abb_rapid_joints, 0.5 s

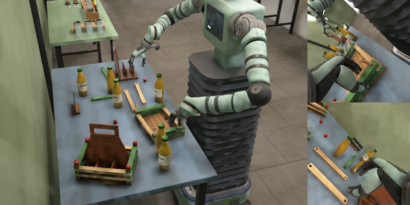R joints 22 57 -41 126 50 -91 90, 401 -232 171, 0 0 -100, 100 -3 0, 43, tips 13 12 104, 18 67 105, 3 67 105. L joints 18 62 -50 105 92 -43 -51, 349 230 62, 20 1 -98, -10 99 -1, 34, tips 13 -16 105, 18 -63 106, 4 -63 106. Torso joints 377. Base. Camera 802 1418 1019, -24 -81 -54, -96 29 -1
T_ROB_R: MoveAbsJ [22.1,56.5,-41.1,126.2,50.2,-91.5,89.8], vmax, fine, tool0;
T_ROB_R: g_MoveTo 43.1;
T_ROB_R: Set_thumb [12.9,11.6,104.2];
T_ROB_R: Set_index [17.9,67.2,105.3];
T_ROB_R: Set_middle [3.2,67.4,104.9];
T_ROB_L: MoveAbsJ [18.0,61.8,-50.3,105.4,92.3,-42.7,-50.7], vmax, fine, tool0;
T_ROB_L: g_MoveTo 34.4;
T_ROB_L: Set_thumb [12.6,-15.9,104.6];
T_ROB_L: Set_index [17.6,-63.1,105.5];
T_ROB_L: Set_middle [3.8,-62.8,105.7];
Set_torso [377.2];
Set_base [0.0,0.0,0.0];

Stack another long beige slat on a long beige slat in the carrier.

T_ROB_R: MoveAbsJ [17.6,51.6,-45.5,116.6,36.8,-79.7,85.3], vmax, fine, tool0;
T_ROB_R: g_MoveTo 43.4;
T_ROB_R: Set_thumb [13.0,11.3,104.2];
T_ROB_R: Set_index [17.8,67.4,105.3];
T_ROB_L: MoveAbsJ [18.4,63.1,-49.9,107.4,92.4,-43.3,-48.8], vmax, fine, tool0;
T_ROB_L: Set_thumb [12.4,-16.0,104.6];
T_ROB_L: Set_index [17.6,-62.1,105.5];
T_ROB_L: Set_middle [3.8,-62.9,105.7];
